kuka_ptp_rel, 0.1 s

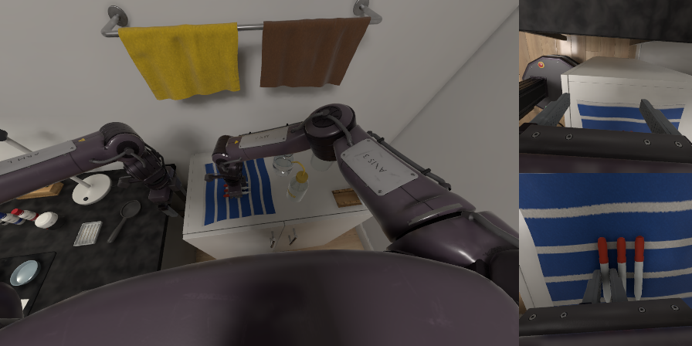R joints 81 -5 -118 67 -61 2 71, 462 52 369, 0 0 -100, 100 5 0, 13. L joints 84 60 -100 111 -77 -8 50, 417 261 472, 0 0 -100, 100 0 0, 110. Torso joints 796. Base. Camera 126 -5 1044, 53 -6 -84, -11 -99 0

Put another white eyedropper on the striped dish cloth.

R: PTP_REL {A1 -0.10, A2 -0.39, A3 -0.07, A4 -0.93, A5 0.00, A6 0.36, A7 -0.41}
R: GRIP(10.3)
